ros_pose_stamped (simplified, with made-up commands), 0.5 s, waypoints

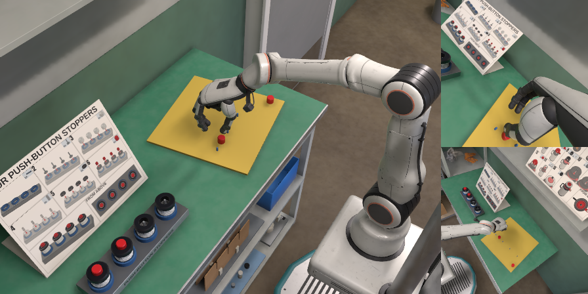R 633 5 118, 5 2 -100, 96 28 5, 36, tips 22 38 177, 34 95 178, 9 95 178, -14 57 94, -30 56 84. Base. Camera 15 884 1201, 38 -56 -74, -83 -56 0
pose: {position: {x: 0.6333, y: 0.0053, z: 0.1180}, orientation: {x: 0.601, y: 0.799, z: 0.021, w: 0.012}}
gripper: {position: 0.0360}
thumb: {thumb_x: 0.0219, thumb_y: 0.0377, thumb_z: 0.1771}
index: {index_x: 0.0339, index_y: 0.0949, index_z: 0.1783}
middle: {middle_x: 0.0087, middle_y: 0.0950, middle_z: 0.1780}
ring: {ring_x: -0.0139, ring_y: 0.0570, ring_z: 0.0938}
little: {little_x: -0.0301, little_y: 0.0556, little_z: 0.0843}
base: {forward: 0.0000, left: 0.0000, turn_left: 0.000}

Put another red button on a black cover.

pose: {position: {x: 0.6338, y: -0.0356, z: 0.0666}, orientation: {x: 0.599, y: 0.800, z: 0.016, w: 0.014}}
gripper: {position: 0.0362}
thumb: {thumb_x: 0.0217, thumb_y: 0.0378, thumb_z: 0.1771}
index: {index_x: 0.0332, index_y: 0.0953, index_z: 0.1783}
middle: {middle_x: 0.0094, middle_y: 0.0953, middle_z: 0.1780}
ring: {ring_x: -0.0139, ring_y: 0.0571, ring_z: 0.0940}
little: {little_x: -0.0302, little_y: 0.0557, little_z: 0.0839}
base: {forward: 0.0001, left: 0.0002, turn_left: 0.000}
